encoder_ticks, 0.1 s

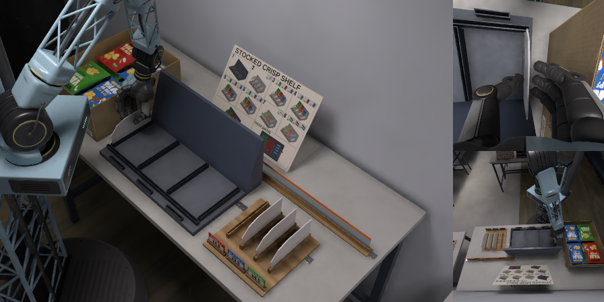R joints -33 40 25 128 -13 30 -70, 270 382 75, -27 -9 -96, -71 69 14, 16, tips 0 -21 175, 30 18 178, 0 18 178, -30 17 178. Torso joints 592. Base. Camera 670 -1133 1472, -3 70 -72, 100 4 0
1673,2501,2337,3502,1905,2387,1248,16,0,-21,175,30,18,178,0,18,178,-30,17,178,592,0,0,2048

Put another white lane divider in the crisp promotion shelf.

1678,2491,2344,3503,1909,2395,1247,16,0,-21,175,30,19,178,0,18,178,-30,18,178,592,0,0,2048
